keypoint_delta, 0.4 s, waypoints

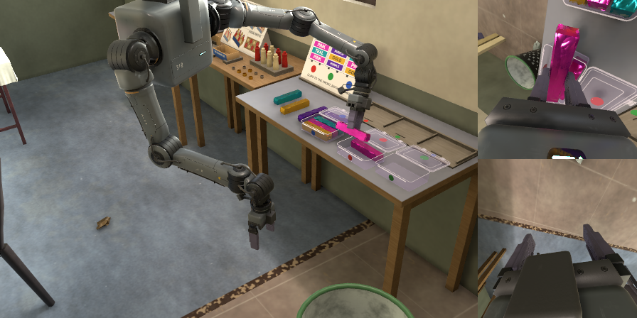R 9 1105 1232, 0 100 0, -53 0 -85, 94. L 397 952 1682, -24 89 -40, 72 44 54, 31. Base. Camera 1857, -4 54 84, 100 6 0

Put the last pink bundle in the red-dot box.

R500500501500501500500501500 L500500501497498498503502503 B500500449
